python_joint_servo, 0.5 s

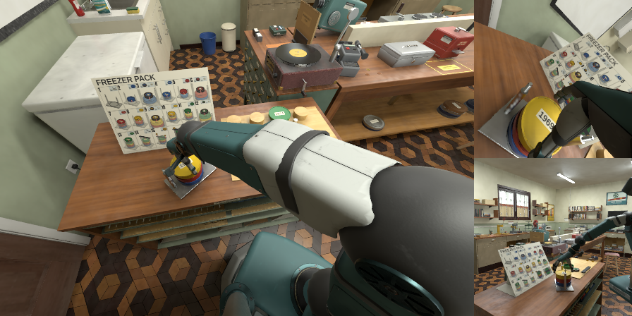R joints -75 12 109 22 0, 186 531 927, 0 0 -100, 26 97 0, 96, tips 15 -15 121, 21 108 122, 4 107 123. Torso joints 481. Base. Head 30 56. Camera 2 209 1421, 49 28 -83, 50 -87 0
arm.servo_j([-1.309, 0.216, 1.902, 0.377, 0.001])
arm.gripper.move(0.096)
arm.move_thumb(0.015, -0.015, 0.121)
arm.move_index(0.021, 0.108, 0.122)
arm.move_middle(0.004, 0.107, 0.123)
torso.move(0.481)
base.move(0.000, 0.000, 0.000)
head.move(0.518, 0.976)

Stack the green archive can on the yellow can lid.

arm.servo_j([-1.235, 0.124, 1.822, 0.522, -0.017])
arm.gripper.move(0.071)
arm.move_thumb(0.015, 0.004, 0.124)
arm.move_index(0.021, 0.088, 0.125)
arm.move_middle(0.004, 0.085, 0.125)
